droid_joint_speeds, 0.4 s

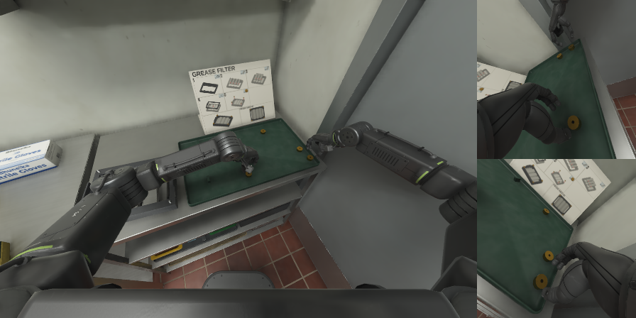R joints 63 59 -75 83 75 -43 4, 599 -329 56, 0 0 -100, 94 35 0, 42, tips 13 12 104, 20 66 105, 6 67 105, -8 34 56, -18 33 50. L joints 57 21 -72 99 42 -67 32, 510 -43 67, -1 1 -100, -75 66 1, 41, tips 12 -12 105, 20 -67 105, 6 -66 105, -8 -34 55, -18 -32 50. Torso joints 789. Base. Head 0 50. Camera 131 -3 574, 63 0 -77, 0 -100 0

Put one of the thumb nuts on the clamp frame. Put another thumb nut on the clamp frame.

[-0.01, 0.00, 0.00, -0.01, 0.01, 0.01, -0.01, 0.48, 0.000, 0.000, 0.000, 0.000, 0.000, 0.000, 0.000, 0.000, 0.000, 0.000, 0.000, 0.000, 0.000, 0.000, 0.000, -0.02, -0.02, -0.03, -0.03, -0.06, 0.02, 0.03, 0.48, 0.000, 0.000, 0.000, 0.000, 0.000, 0.000, 0.000, 0.000, 0.000, 0.000, 0.000, 0.000, 0.000, 0.000, 0.000, 0.000, 0.000, 0.000, 0.000, 0.00, 0.00]
